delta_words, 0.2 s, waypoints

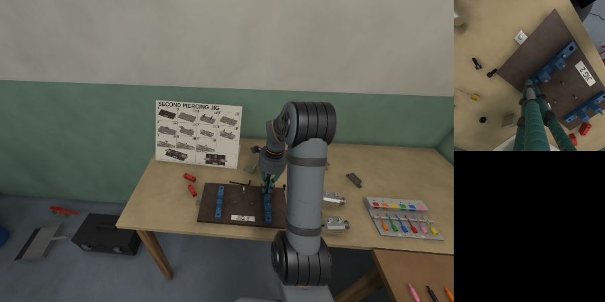R 167 664 519, 0 100 -1, -12 -1 -99, 10. Base. Camera 711, 0 66 75, 100 0 0

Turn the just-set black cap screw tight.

R up 1 cw 24 close 10 B500500500
